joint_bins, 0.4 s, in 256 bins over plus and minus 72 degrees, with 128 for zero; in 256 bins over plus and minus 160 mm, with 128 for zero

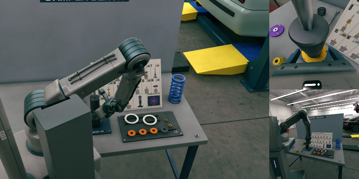R joints 110 58 24 128 59 26 11, 229 -311 106, 68 20 -71, 29 -96 0, 101. Torso joints 590. Base. Camera -647 177 1053, 60 -51 -62, -61 -79 6

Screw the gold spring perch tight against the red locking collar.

96 128 107 102 82 165 140 233 128 128 128 128
